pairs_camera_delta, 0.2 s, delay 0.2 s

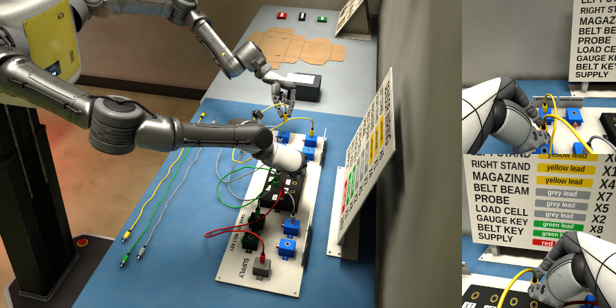R 179 48 1353, 23 44 87, 91 21 -35, 1, tips 17 39 135, 17 63 136, 7 49 68, -11 47 60. L 184 -138 1623, 6 100 6, -100 7 -6, 1, tips 16 -38 135, 17 -61 137, 7 -49 68, -11 -46 60. Base. Camera 926, 1 -82 -57

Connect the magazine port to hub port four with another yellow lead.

R: position x=-1 y=+10 z=+7 rotation rx=-0.1 ry=+0.3 rz=-0.1 grip=-1 thumb thumb_x=+2 thumb_y=+7 thumb_z=-2 index index_x=+1 index_y=-7 index_z=-2 middle middle_x=+0 middle_y=-1 middle_z=+2 ring ring_x=+0 ring_y=-1 ring_z=+2 | L: position x=-1 y=+9 z=+7 rotation rx=-0.2 ry=-0.3 rz=-0.5 grip=-1 thumb thumb_x=+1 thumb_y=-8 thumb_z=-2 index index_x=+1 index_y=+8 index_z=-2 middle middle_x=+0 middle_y=+1 middle_z=+3 ring ring_x=+0 ring_y=+1 ring_z=+2 | base forward=+0 left=+0 turn_left=+0.0
